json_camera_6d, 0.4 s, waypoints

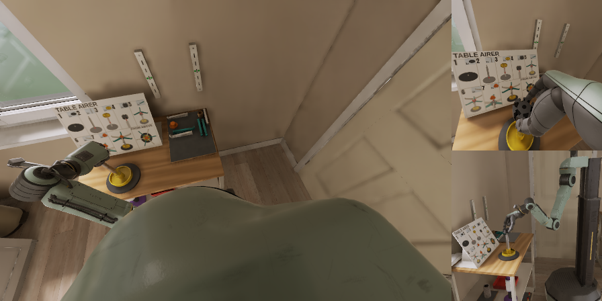R -534 33 646, -42 25 87, 44 -78 44, 33, tips 18 21 149, 19 90 150, 8 54 75, -14 52 67. Base. Camera 797, 0 -52 -86
{"arm": {"position": [-0.534, 0.033, 0.646], "rotation": [-0.792, -0.570, -0.220, 0.439, -0.781, 0.444], "gripper": 0.033, "thumb": [0.018, 0.021, 0.149], "index": [0.019, 0.090, 0.150], "middle": [0.008, 0.054, 0.075], "ring": [-0.014, 0.052, 0.067]}, "base": [0.000, 0.000, 0.000]}

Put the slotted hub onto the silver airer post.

{"arm": {"position": [-0.534, 0.043, 0.662], "rotation": [-0.791, -0.570, -0.220, 0.439, -0.781, 0.444], "gripper": 0.017, "thumb": [0.020, 0.053, 0.141], "index": [0.024, 0.057, 0.141], "middle": [0.008, 0.054, 0.076], "ring": [-0.014, 0.052, 0.067]}, "base": [0.000, 0.000, 0.000]}
